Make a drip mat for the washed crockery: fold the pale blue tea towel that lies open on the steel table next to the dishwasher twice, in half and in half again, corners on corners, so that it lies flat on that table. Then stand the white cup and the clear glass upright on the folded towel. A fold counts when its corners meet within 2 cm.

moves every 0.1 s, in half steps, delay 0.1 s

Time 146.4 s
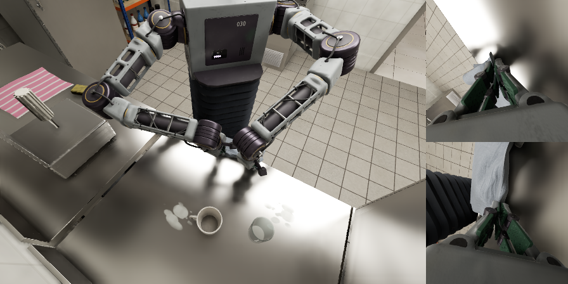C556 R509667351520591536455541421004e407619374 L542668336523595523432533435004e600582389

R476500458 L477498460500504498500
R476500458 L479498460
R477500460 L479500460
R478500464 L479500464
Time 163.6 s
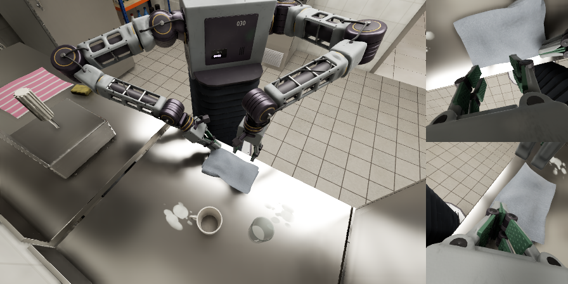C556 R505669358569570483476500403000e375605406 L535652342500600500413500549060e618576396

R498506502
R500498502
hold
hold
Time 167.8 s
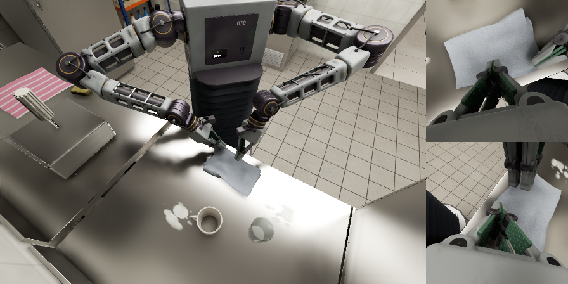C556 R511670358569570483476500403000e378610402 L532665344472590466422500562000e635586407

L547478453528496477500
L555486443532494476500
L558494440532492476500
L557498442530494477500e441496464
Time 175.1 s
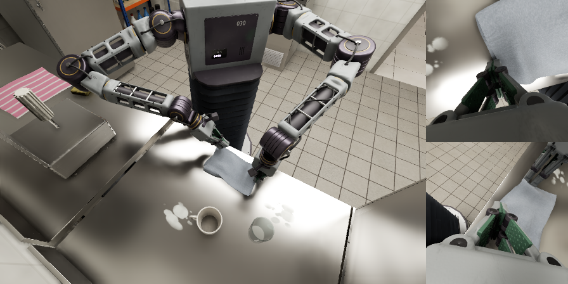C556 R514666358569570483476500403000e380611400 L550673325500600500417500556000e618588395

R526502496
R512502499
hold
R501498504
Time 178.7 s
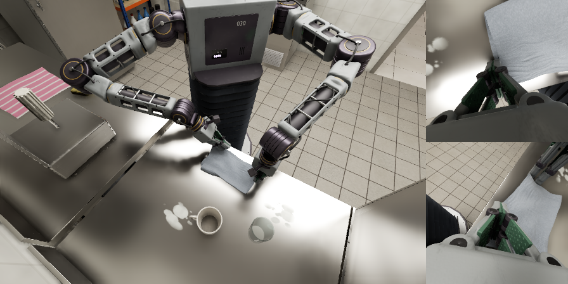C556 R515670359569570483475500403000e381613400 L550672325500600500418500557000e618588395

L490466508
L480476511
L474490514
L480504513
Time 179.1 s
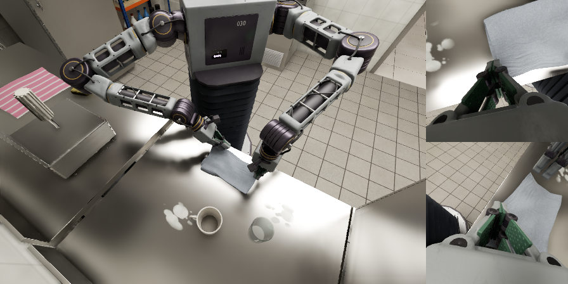C556 R515670359569570483475500403000e381613400 L547665326500600500417500556000e618585395

L488510509
L495508505
hold
hold
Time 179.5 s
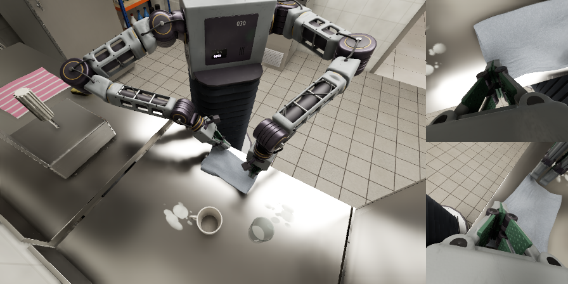C556 R515670359569570483475500403000e381613400 L544667327500600500417500556000e616586394

hold
L500500502
L500504502
L500508502
L503508503
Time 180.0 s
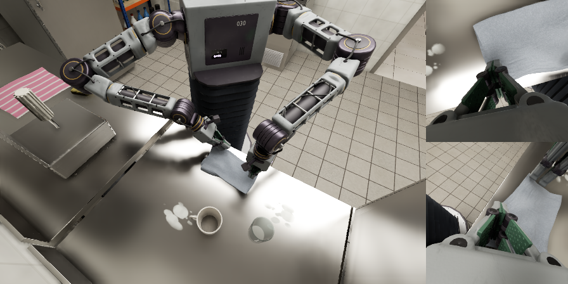C556 R515670359569570483475500403000e381613400 L544668327500600500417500556000e616587394

L503510503e493502495
L500510502
L500508502
R500500502 L503510503
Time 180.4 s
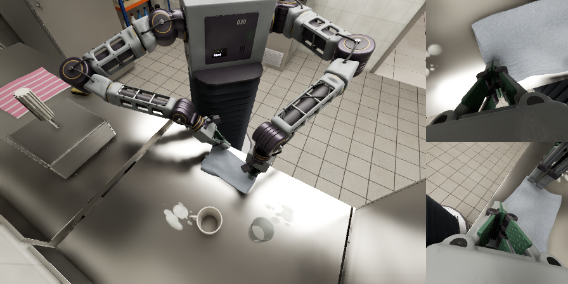C556 R515670359569570483475500403000e381612400 L544670327500600500417500556000e616587394

L502508502
L500508502
L500510502
L502498502
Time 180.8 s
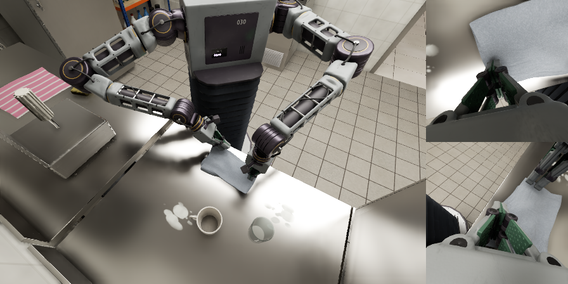C556 R515670359569570483475500403000e381613400 L544672327500600500417500556000e615588394

R502498502
hold
L501498504
hold
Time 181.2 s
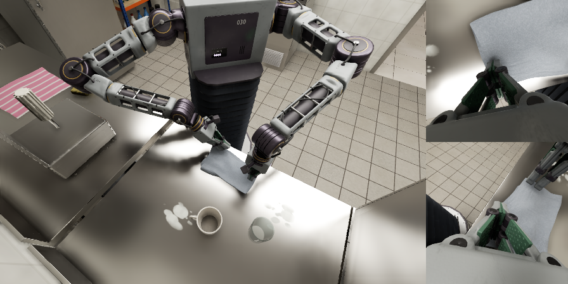C556 R515670359569570483475500403000e381613400 L544672327500600500417500557000e615588394

hold
L502500502
hold
L501502504
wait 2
R500488502
R499480504
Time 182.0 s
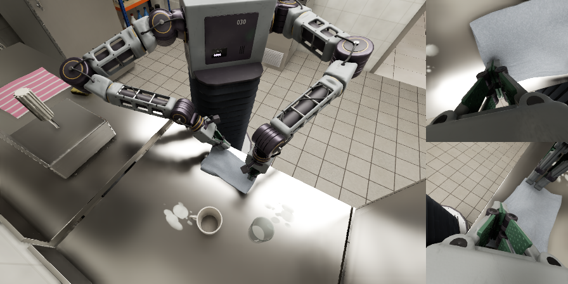C556 R515669359569570483475500403000e381613400 L544672327500600500417500556000e615588394

R490476508
R478480513
R469490515
R469500517
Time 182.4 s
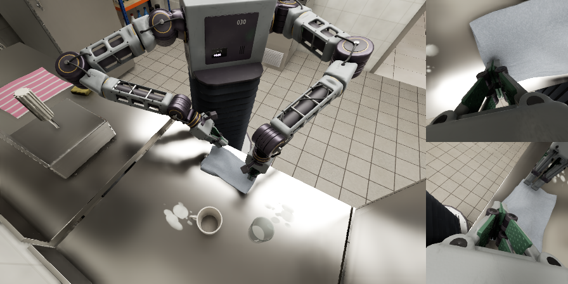C556 R511665360569570482475500403000e378609402 L544672327500600500417500556000e615588394

R474504514
R483506508
R493504506
hold
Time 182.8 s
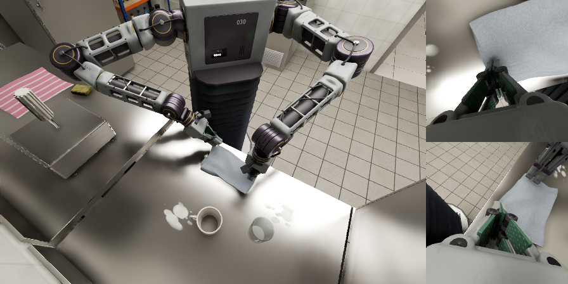C556 R506667362569570482475500403000e375604407 L544672327500600500417500556000e615588394

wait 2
R500500502
R502504502
R502506502
R502506502
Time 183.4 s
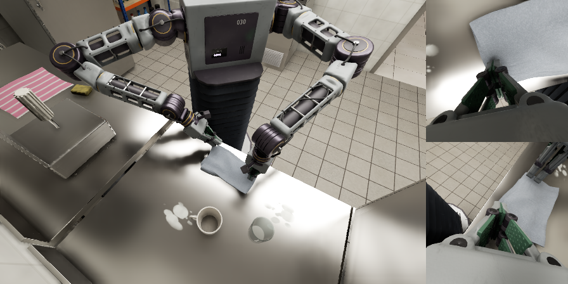C556 R506668362569570483475500403000e375604407 L544672327500600500417500556000e615588394

R502506500
R502508500
R502508502
R502506502
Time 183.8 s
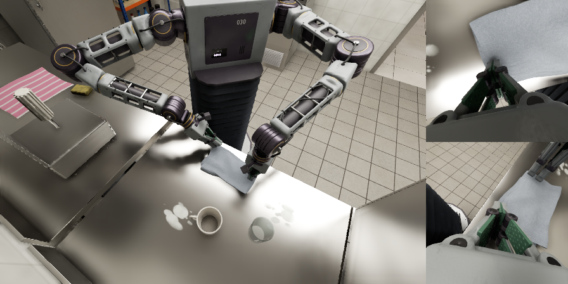C556 R506670362569570483475500403000e375605407 L544672327500600500417500556000e615588394

R500498502 L500498502
hold
R502498502
hold
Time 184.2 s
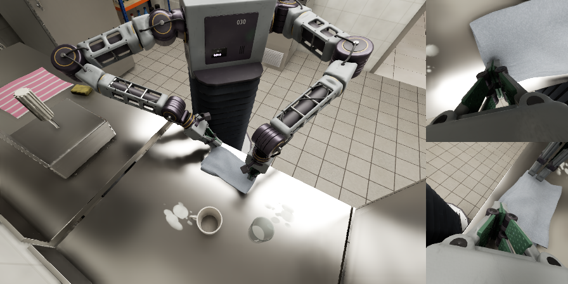C556 R506670362569570483475500403000e375605407 L544672327500600500417500556000e615588394

hold
hold
R504498501
R508498500
R510498500
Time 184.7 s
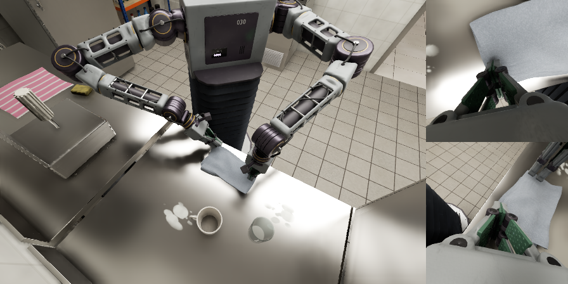C556 R507670362569570483475500403000e375605406 L544672327500600500417500556000e615588394

R512498497
R514498497
R514498497
R514498497
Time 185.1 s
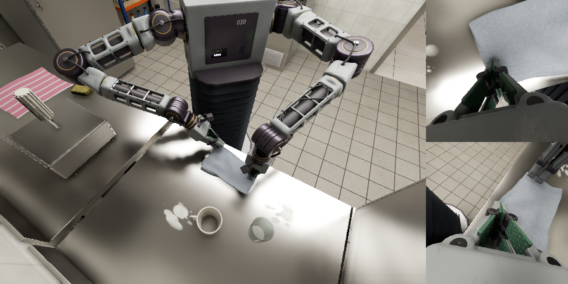C556 R509670361569570483475500403000e377607405 L544672327500600500417500556000e615588394

R514498497
R514498497
R512498497
R508498498
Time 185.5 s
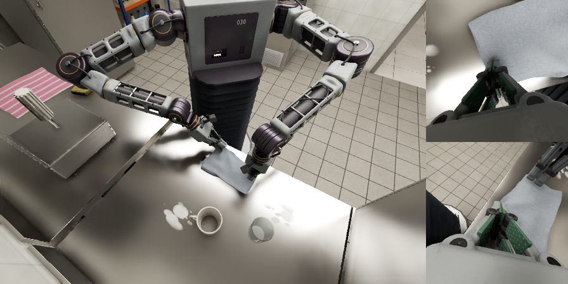C556 R511670360569570483475500403000e378610403 L544672327500600500417500556000e615588394

R506498501
hold
hold
R500498502
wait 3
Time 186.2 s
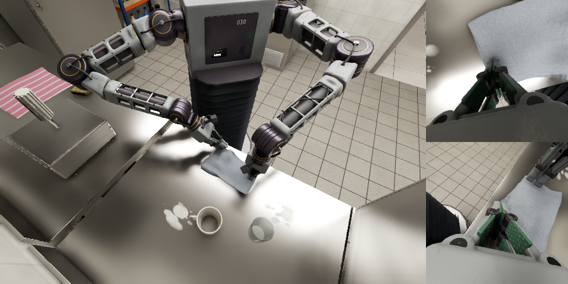C556 R512670359569570483475500403000e379611402 L544672327500600500417500556000e615588394

L503500503
R499498504
R495498505
R490498508 L500500502
R488498509
R488498509
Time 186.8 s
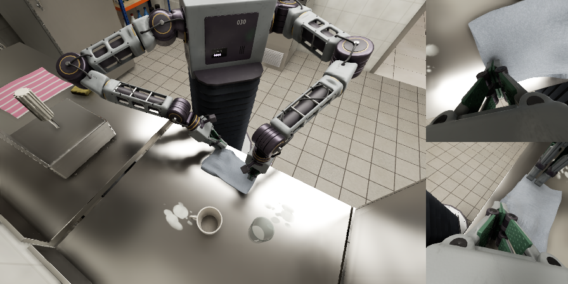C556 R511670360569570483475500403000e378609403 L544672327500600500417500556000e615588394

R488500509
R488500509
R488498509
R492498508
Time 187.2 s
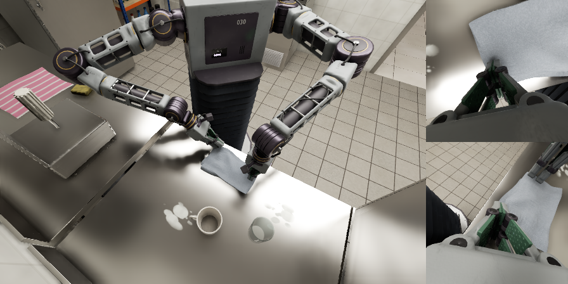C556 R508670362569570482475500403000e376607405 L544672327500600500417500556000e615588394

R494500508
hold
hold
hold
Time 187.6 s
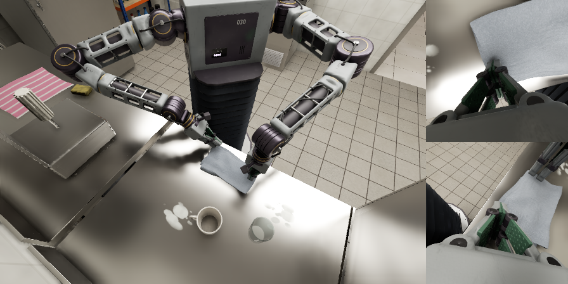C556 R506670363569570482475500403000e375605407 L544672327500600500417500556000e615588394

R502488502500498502500
R507478503
R523476501498500502500
R537482500
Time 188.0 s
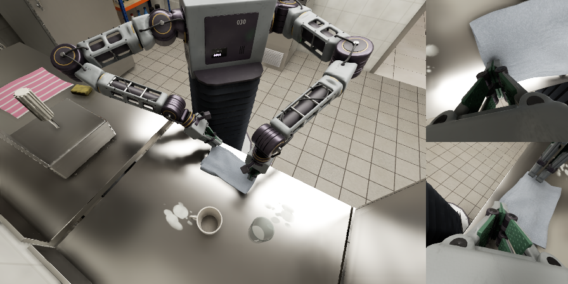C556 R506668363569571483476500403000e375604407 L544672327500600500417500556000e615588394

R542490497
R538498496
R530504497
R522506499
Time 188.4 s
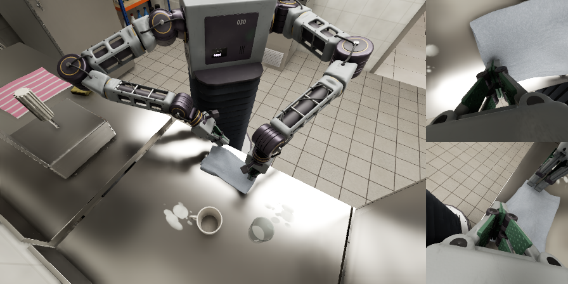C556 R514666362568571483476500403000e380611401 L544672327500600500417500556000e615588394

R513504501
hold
hold
hold
R503498503
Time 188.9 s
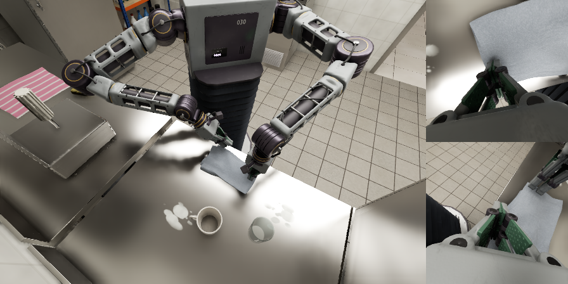C556 R517668361568571483476500403000e382614399 L544672327500600500417500556000e615588394

R503500505
R506502507
R506502507
R504502507
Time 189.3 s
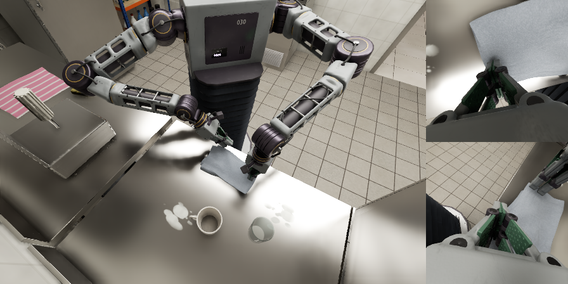C556 R518668362568571483476500403000e382615398 L544672327500600500417500556000e615588394

R503504505
R502506502
R502508502
R500506502
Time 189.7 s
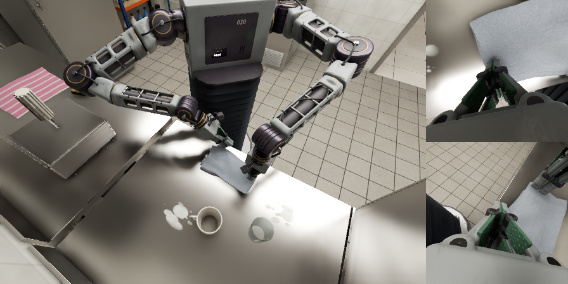C556 R518670362568571483476500403000e383616398 L544672327500600500417500556000e615588394

R500498502 L500498502
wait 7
R500500502
R499500504
R495500505
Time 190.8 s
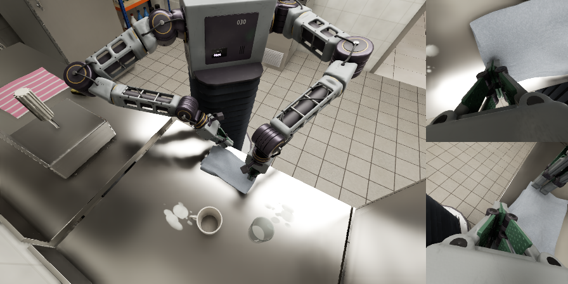C556 R518670362568571483476500403000e383616398 L544672327500600500417500556000e615588394

R493500506
R494500508
R494500508
R492500508
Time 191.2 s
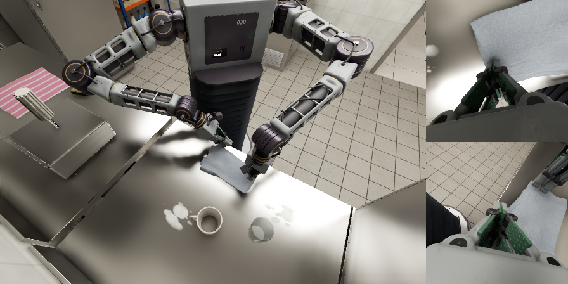C556 R517670363568571483476499403000e382615400 L544672327500600500417500556000e615588394

R492500508
R494500508 L502498502
R494500508
R494500508
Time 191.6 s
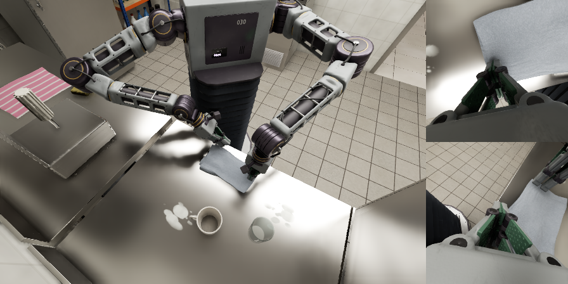C556 R515670364568571483476499403000e380613401 L544672327500600500418500557000e615588394

R495500507
R497500507
hold
R499500504
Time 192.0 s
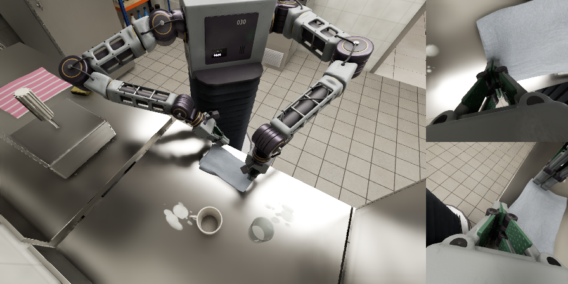C556 R514670364568571483476499403000e379612402 L544672327500600500417500556000e615588394

hold
hold
R501492504
R499484504502500502510
R498478502503504505509
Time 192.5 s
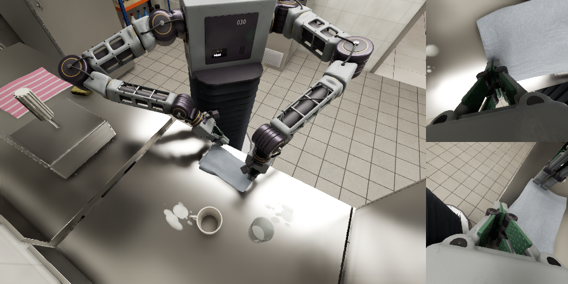C556 R514669365568571483476500403000e379612402 L544672327500600500417500556000e615588394

R496476499505508511518
R495480495508512519500
R492488494512516526515
R492494492513518532500
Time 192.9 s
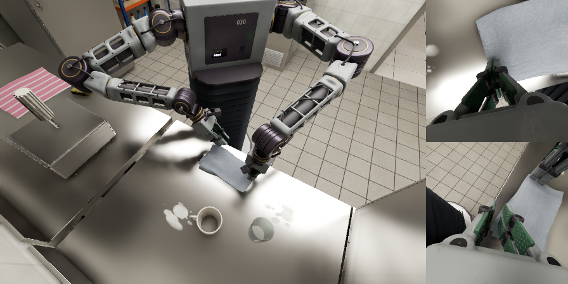C556 R512665364559579483469502405021e381612400 L544672327500600500417500556000e615588394

R490494490514520534512
R490494490511520532500
R490494492511520532509
R492496494514520534500
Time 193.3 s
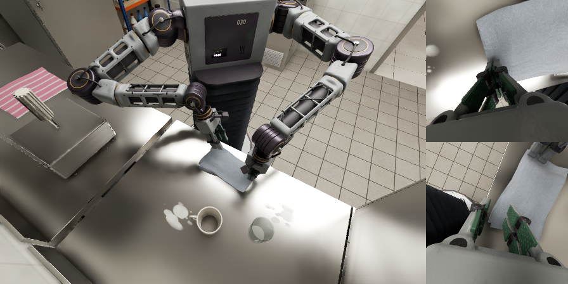C556 R510665361536592484456502410040e389617390 L544672327500600500417500556000e615588394

R496500493514520536507
R503506493514520536500
R507512494514520534500
R508512498512516528500
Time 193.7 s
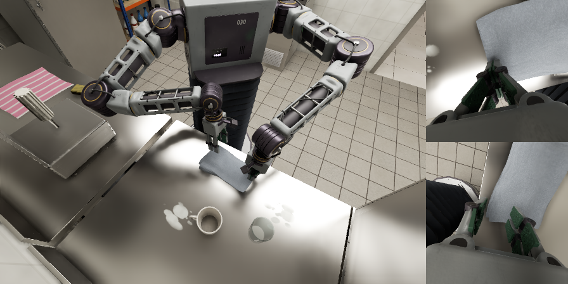C556 R509666359509599491443498418050e403621379 L544672327500600500417500556000e615588394

R506508501509512521500
R504502501
R503500503501502504500
hold
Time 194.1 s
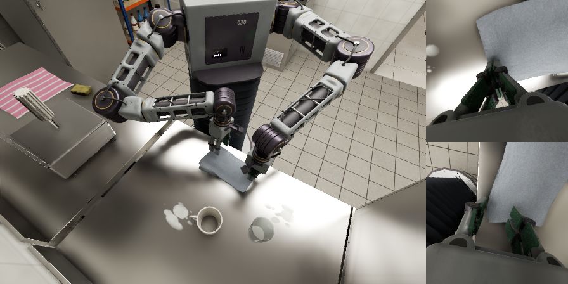C556 R510668359496600496437495422050e413624373 L544672327500600500417500556000e615588394

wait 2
R502500502
R503504503
R505506505
R505506505
